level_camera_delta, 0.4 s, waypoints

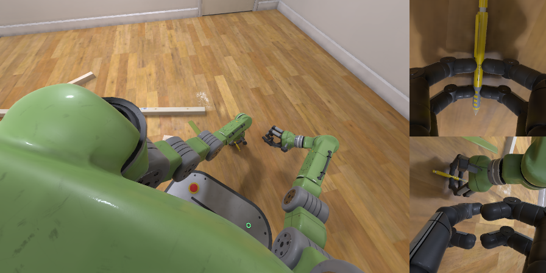R 333 668 369, -69 56 45, -32 -80 51, 0, tips 0 0 147, 18 11 108, -18 11 108, -18 -11 108. L 209 865 442, 0 100 0, -92 0 -40, 4, tips 18 11 129, 18 -9 129, -18 -10 129, -18 10 129. Camera 875, 0 87 49, 100 0 0

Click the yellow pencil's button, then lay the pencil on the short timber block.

R409482528499495494500t500500500i500500500m500500500r500500500 L457404510479461471496t500491494i500514492m500516490r500483489
